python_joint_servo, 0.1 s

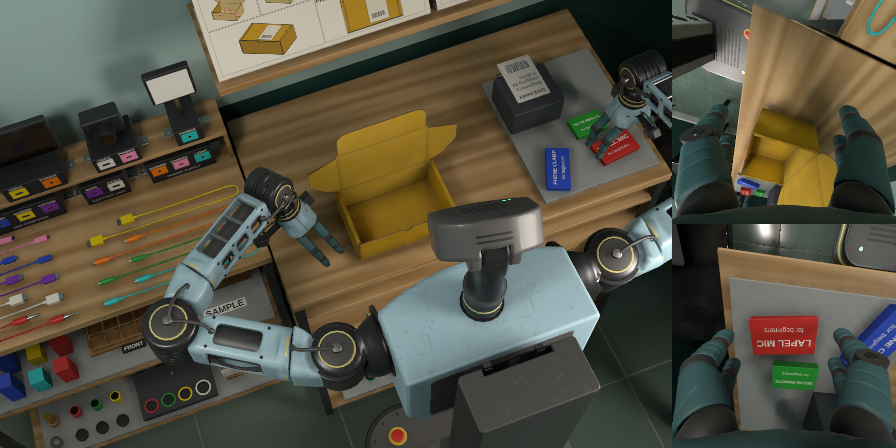R joints 106 86 -114 93 -89 82 89, 419 -502 885, 0 0 -100, -13 99 0, 104, tips 19 -60 132, 19 60 132, -19 60 132, -19 -60 132. L joints 96 67 -95 121 -79 77 73, 408 191 943, 0 -26 -97, 94 33 -9, 112, tips 19 66 132, 19 -66 131, -19 -66 131, -19 66 131. Torso joints 661. Base. Camera -409 298 2504, 46 -9 -88, -33 -94 -8
right.servo_j([1.842, 1.506, -1.984, 1.624, -1.560, 1.426, 1.554])
right.gripper.move(0.104)
right.move_thumb(0.019, -0.060, 0.132)
right.move_index(0.019, 0.060, 0.132)
right.move_middle(-0.019, 0.060, 0.132)
right.move_ring(-0.019, -0.060, 0.132)
left.servo_j([1.670, 1.165, -1.658, 2.103, -1.375, 1.344, 1.265])
left.gripper.move(0.112)
left.move_thumb(0.019, 0.066, 0.132)
left.move_index(0.019, -0.066, 0.131)
left.move_middle(-0.019, -0.066, 0.131)
left.move_ring(-0.019, 0.066, 0.131)
torso.move(0.661)
base.move(0.000, 0.000, 0.000)

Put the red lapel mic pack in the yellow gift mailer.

right.servo_j([1.784, 1.487, -2.013, 1.606, -1.560, 1.337, 1.555])
right.gripper.move(0.100)
right.move_thumb(0.019, -0.059, 0.132)
right.move_index(0.019, 0.059, 0.132)
right.move_middle(-0.019, 0.059, 0.132)
right.move_ring(-0.019, -0.059, 0.132)
